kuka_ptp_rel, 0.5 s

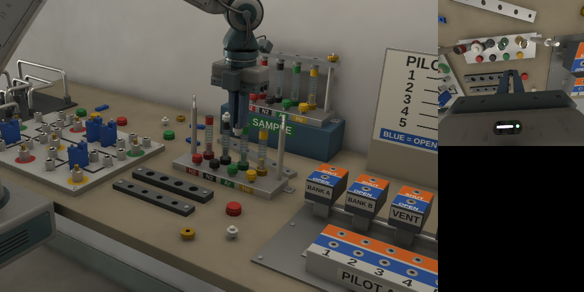R joints 28 30 -19 88 10 64 -50, 466 -366 1008, 0 0 -100, 0 -100 0, 9. Torso joints 489. Base. Camera -357 -849 1369, 77 49 -40, 55 -83 3

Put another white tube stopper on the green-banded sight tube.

PTP_REL {A1 -2.17, A2 3.87, A3 1.24, A4 -7.81, A5 0.51, A6 3.76, A7 4.42}
GRIP(0.3)
